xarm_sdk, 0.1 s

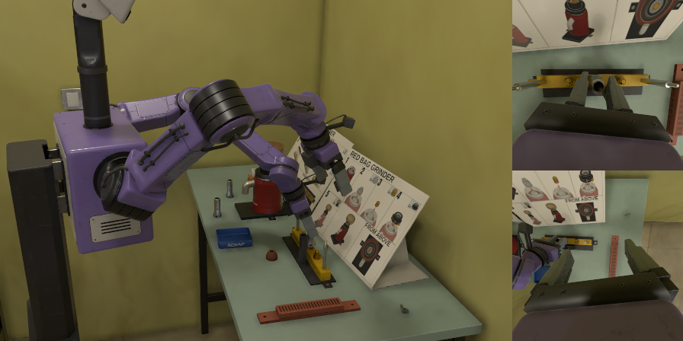R 567 -230 333, 44 1 -90, 3 -100 0, 94. L 627 -47 99, 40 -15 -90, -36 -93 0, 35. Base. Camera -103 -1210 814, 40 84 -36, 91 -42 1
right.set_servo_cartesian([567.4, -230.1, 333.3, 180.0, -26.1, 1.8])
right.set_gripper_position(850)
left.set_servo_cartesian([627.4, -47.0, 99.3, 179.8, -25.3, -20.8])
left.set_gripper_position(312)
base.move(0.0, 0.0, 0.0)

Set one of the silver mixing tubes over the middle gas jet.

right.set_servo_cartesian([567.4, -229.9, 333.4, 179.9, -26.1, 1.8])
left.set_servo_cartesian([627.3, -47.1, 99.6, 179.8, -25.3, -20.8])
left.set_gripper_position(310)
